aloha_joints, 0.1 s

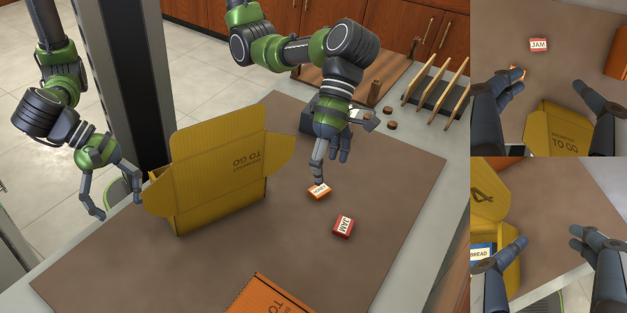R joints 15 -6 121 49 -89 74, 531 -229 132, 60 2 -80, -2 -100 -4, 59, tips 0 -39 145, 12 37 147, -12 37 147. L joints 1 34 85 36 -90 119, 711 164 204, 18 1 -98, 40 -91 7, 70, tips 0 44 145, 12 -44 147, -12 -43 147. Torso joints 614. Base. Camera 1080 -267 733, -63 36 -68, 50 87 0
[0.011, 0.599, 1.477, 0.627, -1.575, 2.085, 0.56, 0.000, 0.044, 0.145, 0.012, -0.044, 0.147, -0.012, -0.043, 0.147, 0.256, -0.107, 2.113, 0.852, -1.555, 1.298, 0.47, 0.000, -0.039, 0.145, 0.012, 0.037, 0.147, -0.012, 0.037, 0.147, 0.614, 0.000, 0.000, 0.000]

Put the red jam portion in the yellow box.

[0.037, 0.615, 1.248, 0.559, -1.355, 1.993, 0.56, 0.000, 0.044, 0.145, 0.012, -0.043, 0.147, -0.012, -0.043, 0.146, 0.255, -0.107, 2.113, 0.852, -1.555, 1.298, 0.47, 0.000, -0.039, 0.145, 0.012, 0.038, 0.147, -0.012, 0.038, 0.147, 0.614, 0.000, 0.000, 0.000]
